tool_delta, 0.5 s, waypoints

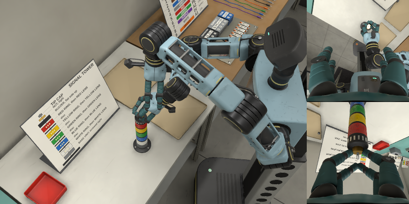R -59 1066 716, -67 75 3, -5 0 -100, 18, tips 18 -18 131, 19 17 130, -19 5 127, -19 -5 126. L 7 816 642, 0 100 0, 9 0 100, 112, tips 19 66 131, 19 -66 131, -19 -66 131, -19 66 131. Base. Camera 1331, 0 81 59, 100 0 0

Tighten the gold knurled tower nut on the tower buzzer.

R499500500501500501484t500507497i499490496m500494496r500506496 L500500500500500500500 B500500500
